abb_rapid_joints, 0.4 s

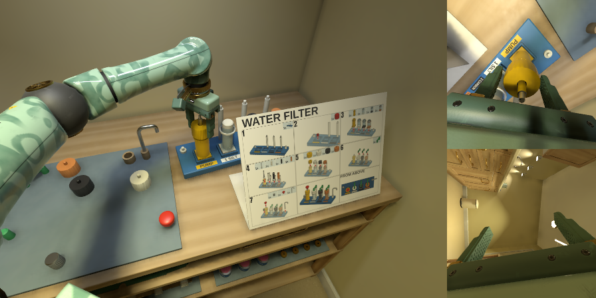R joints 5 21 -120 33 -64 109 -150, -191 -203 744, -79 54 29, 0 -47 88, 110. L joints 82 34 -76 70 115 -114 52, 575 254 1013, 0 1 -100, 34 94 1, 65. Torso joints 386. Base. Camera 126 27 1426, 67 23 -71, 33 -94 0
T_ROB_R: MoveAbsJ [5.1,20.9,-120.0,32.7,-64.0,109.1,-150.2], vmax, fine, tool0;
T_ROB_R: g_MoveTo 110.0;
T_ROB_L: MoveAbsJ [82.1,33.6,-75.8,69.6,114.9,-114.1,52.3], vmax, fine, tool0;
T_ROB_L: g_MoveTo 65.1;
Set_torso [386.4];
Set_base [0.0,0.0,0.0];

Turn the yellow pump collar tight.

T_ROB_L: MoveAbsJ [85.8,34.1,-82.5,69.4,117.3,-109.6,99.0], vmax, fine, tool0;
